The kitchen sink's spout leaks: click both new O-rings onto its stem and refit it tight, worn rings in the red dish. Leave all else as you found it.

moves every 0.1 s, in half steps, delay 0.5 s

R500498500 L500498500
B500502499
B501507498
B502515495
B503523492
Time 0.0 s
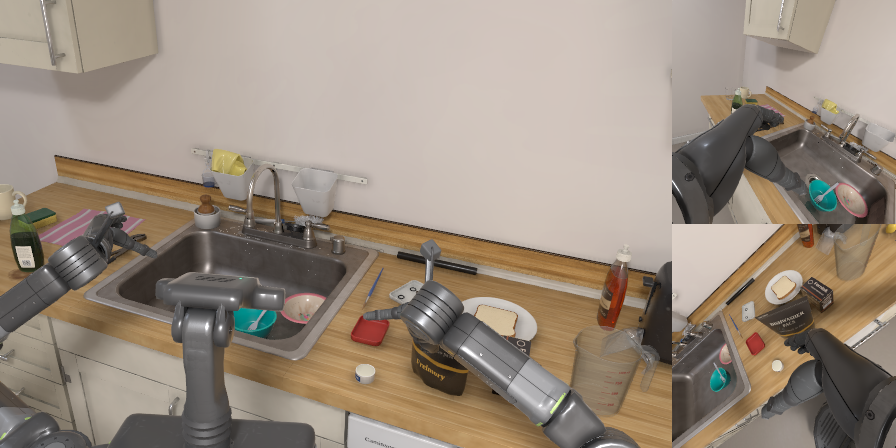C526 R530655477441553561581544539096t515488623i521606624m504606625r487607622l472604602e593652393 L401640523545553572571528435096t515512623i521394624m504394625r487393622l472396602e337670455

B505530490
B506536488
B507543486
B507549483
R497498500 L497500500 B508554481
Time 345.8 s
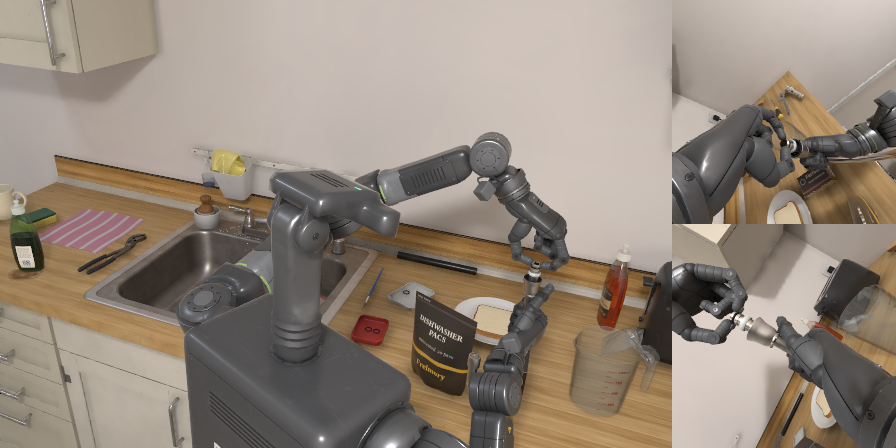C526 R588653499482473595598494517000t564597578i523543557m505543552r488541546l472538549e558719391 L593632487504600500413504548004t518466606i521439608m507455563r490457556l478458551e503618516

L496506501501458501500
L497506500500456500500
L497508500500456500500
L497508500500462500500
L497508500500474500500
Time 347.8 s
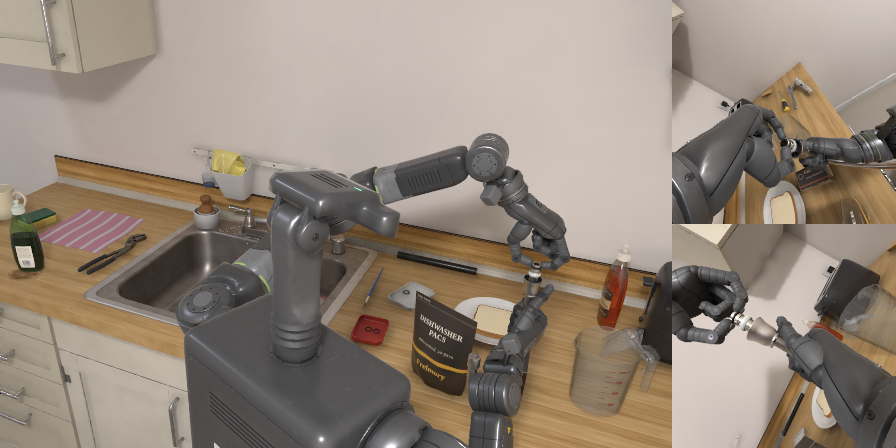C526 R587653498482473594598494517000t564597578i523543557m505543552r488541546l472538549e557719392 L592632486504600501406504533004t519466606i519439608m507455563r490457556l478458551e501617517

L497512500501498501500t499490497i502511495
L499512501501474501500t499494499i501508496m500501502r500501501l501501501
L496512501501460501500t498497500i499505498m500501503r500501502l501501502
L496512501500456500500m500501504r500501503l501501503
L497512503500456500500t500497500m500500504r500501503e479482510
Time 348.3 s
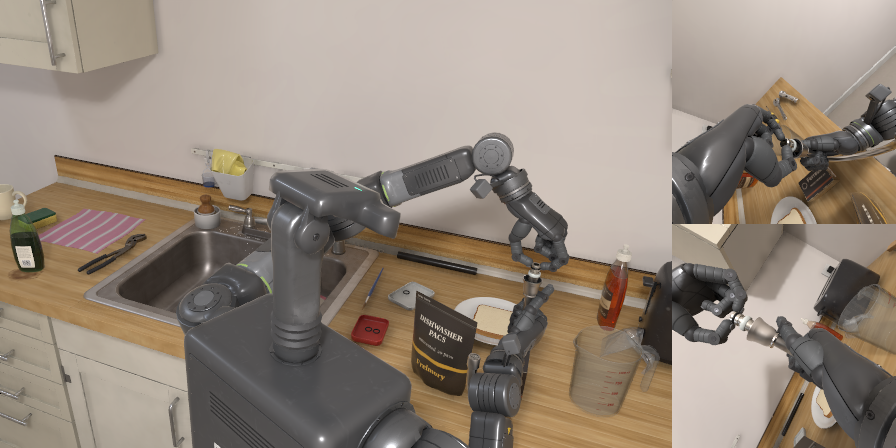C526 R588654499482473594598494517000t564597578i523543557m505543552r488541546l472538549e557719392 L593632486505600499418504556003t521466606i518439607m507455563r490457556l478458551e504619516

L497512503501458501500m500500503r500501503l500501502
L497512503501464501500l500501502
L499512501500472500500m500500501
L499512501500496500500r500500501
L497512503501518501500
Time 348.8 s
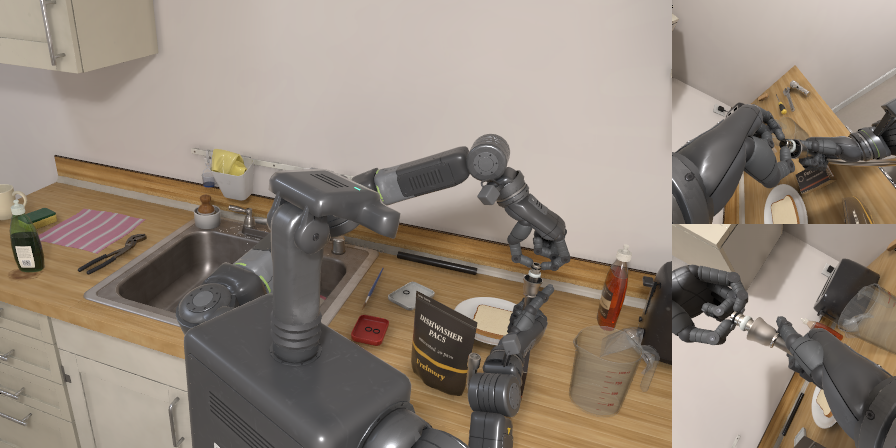C526 R588654499482472594598494517000t564597578i523543557m505543552r488541546l472538549e557719392 L593633486504600500407504537003t518466605i518439607m507456566r490458559l479459553e501617517

L497512503501528501500
L499512501501528501500
L497512500501518501500
hold
hold
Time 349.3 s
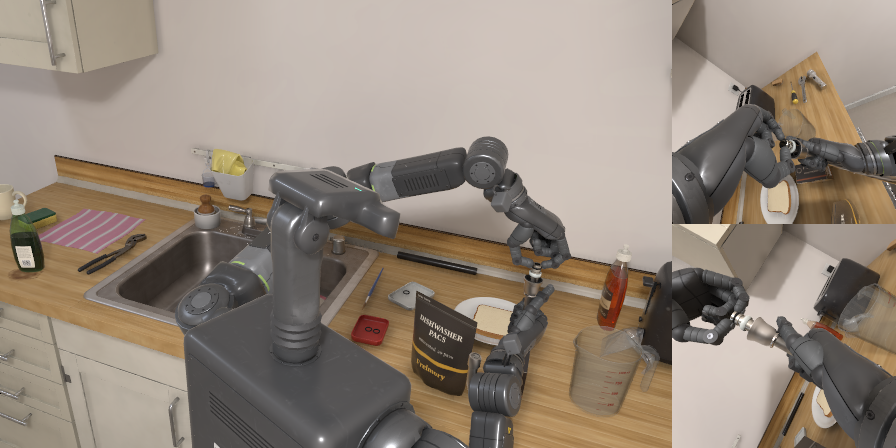C526 R588653498482473594598494518000t564597578i523543557m505543552r488541546l472538549e557719392 L593632486504600501401504516004t518466605i518439607m507456569r490459562l478460556e499613517

hold
L499508501m500500501
L499504501
L497500500
L497498500m500500499r500500499l501500499
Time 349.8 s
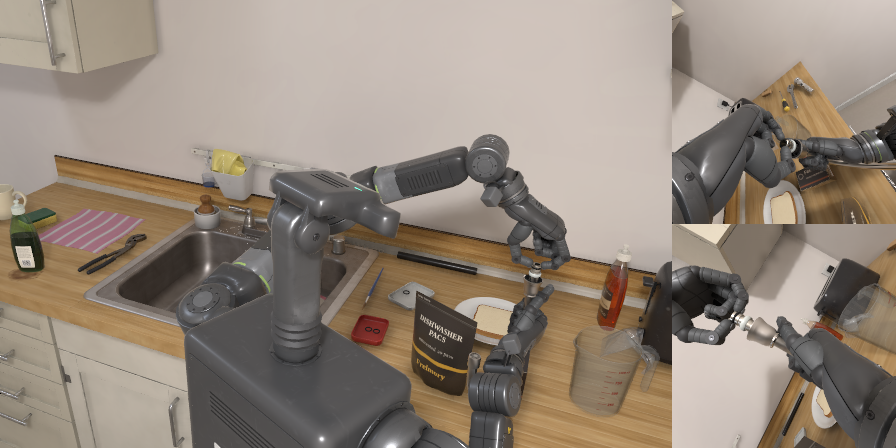C526 R588653499482473594598494517000t564597579i523543557m505543552r488541546l472538549e557719392 L593632487504600501405504532004t519466605i518439607m507456569r490459562l478460556e500616517

L497498500m500500498
L497496500m500500498r500500498l500499498
Lm500500498
Lm500500498r500499498
Lm500500498r500499498l500499498
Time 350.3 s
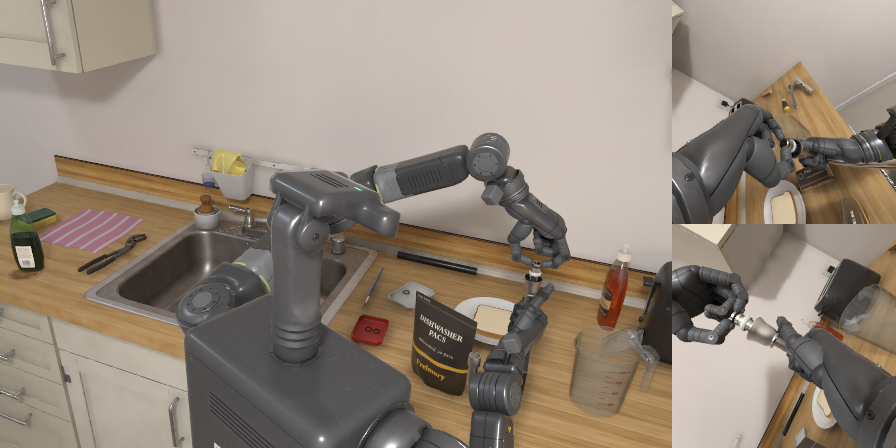C526 R588653499481473594598494518000t564597578i523543557m505543552r488541546l472538549e558719392 L593632487504600501405503532003t519466606i518439607m507456570r490459562l478460556e501616517

hold
L499498499i501504498
L499498499500506500500
L499496499500512500500
L499496499500512500500
L497494500501508499500l501500501
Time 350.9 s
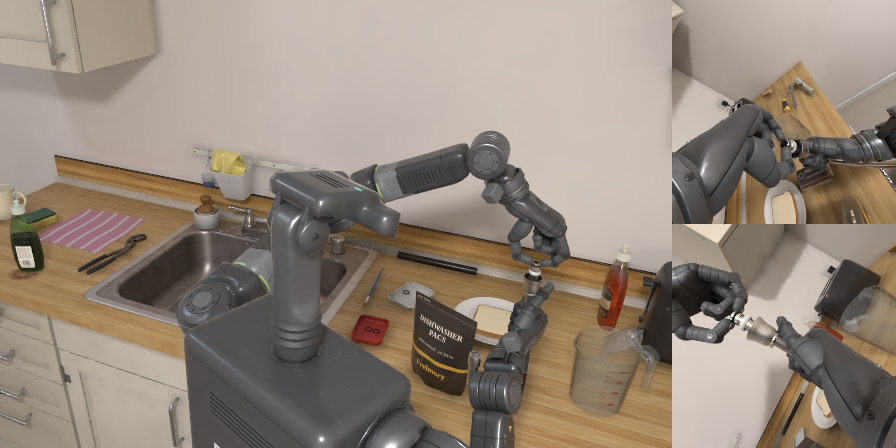C526 R587653499481474595598494518000t564597578i523543557m505543552r488541546l472538549e558719392 L593631487504600501405503532004t519467607i518440607m507456566r490458559l478459554e501615516

L497494500501496499500
L497494500499486499500i500503498
L496494499499486499500
hold
hold
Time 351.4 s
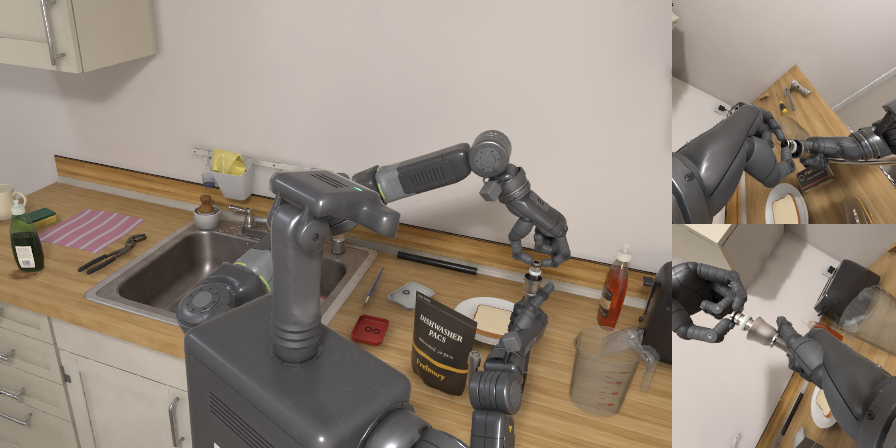C526 R588653499481474595598494517000t564597578i523543557m505543552r488541546l472538549e558719392 L593631487503600501407503537004t519467607i518440607m507456566r490458558l478459552e502616516

L499498499
Lt500496498
L499498499497500494500e489500508
L496498499496500487500i501504499m500499499l500500499
L494498500495500483500t500495498r499500499
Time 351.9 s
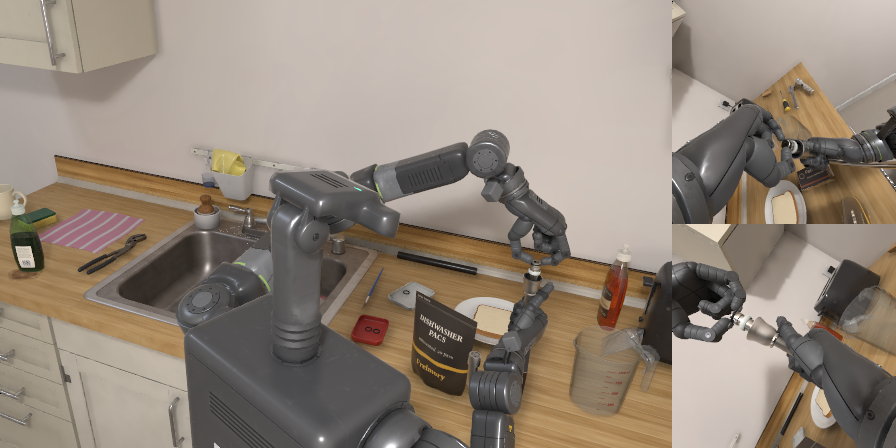C526 R587653499481474595598494518000t564597578i523543557m505543552r488541546l472538549e559719392 L593630487504600501405504532004t518467607i518440607m507456566r490458558l479459553e501615517

L494498500495500483500
L497498500493500484500
L497498500493500484500
L497498500495500483500
L496500499495500483500
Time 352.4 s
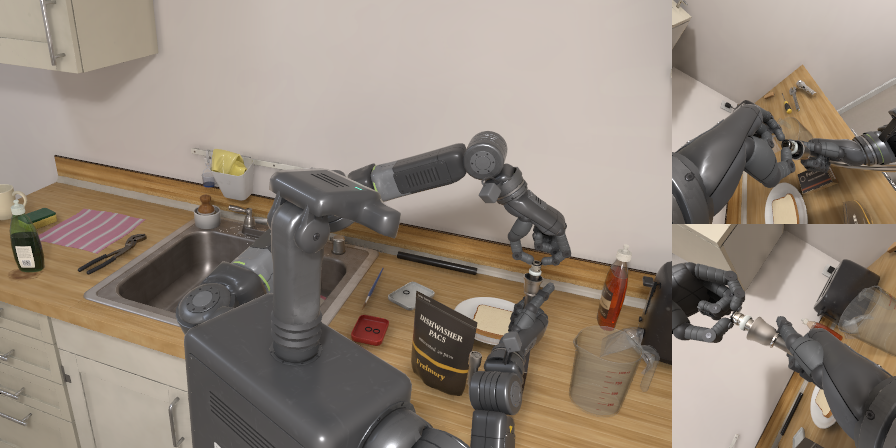C526 R588653499482474595598494517000t564597578i523543557m505543552r488541546l472538549e558719391 L593630487507600500405507532004t518467607i518440607m507456566r490458558l479459553e499616518

L496498499493500484500
L497498497495500486500t500496498
L499498499497500491500t500496498
hold
hold
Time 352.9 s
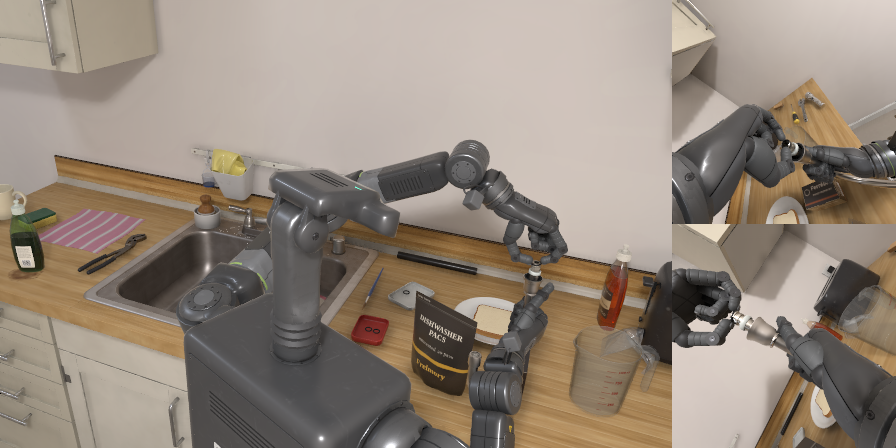C526 R588653499481474595598494518000t564597578i523543557m505543552r488541546l472538549e558719391 L593630487522597495407522531004t518467607i519440608m507455565r490458558l478459552e494621524

hold
R499496499497500500500 L499498499
hold
R497496500499500499500 Lt500497499i500501500
hold
